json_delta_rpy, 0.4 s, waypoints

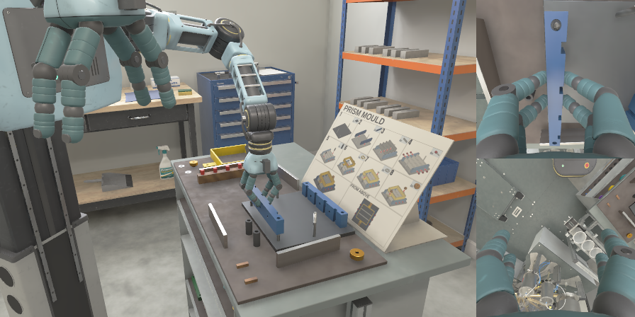R 429 -195 456, 0 0 -100, 0 100 0, 112, tips 19 -66 131, 19 66 131, -19 66 131, -19 -66 131. L 357 329 86, 0 0 -100, 69 72 0, 13, tips 18 14 130, 19 -15 131, -19 -15 131, -19 14 131. Base. Camera 709 -457 539, -44 82 -37, 89 46 -3

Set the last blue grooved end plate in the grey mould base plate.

{"right": {"position": {"x": -0.4, "y": -0.5, "z": 0.8}, "rotation": {"roll": 0.1, "pitch": 0.0, "yaw": 0.0}}, "left": {"position": {"x": -1.8, "y": 3.6, "z": -6.0}, "rotation": {"roll": -1.8, "pitch": -0.8, "yaw": 0.0}, "grip": 0.00, "thumb": {"thumb_x": 0.0, "thumb_y": -22.5, "thumb_z": -11.5}, "index": {"index_x": 0.0, "index_y": 35.8, "index_z": -22.8}, "middle": {"middle_x": 0.0, "middle_y": 36.0, "middle_z": -24.0}, "ring": {"ring_x": 0.0, "ring_y": -36.2, "ring_z": -23.6}}, "base": {"forward": -0.2, "left": 0.0, "turn_left": 0.0}}
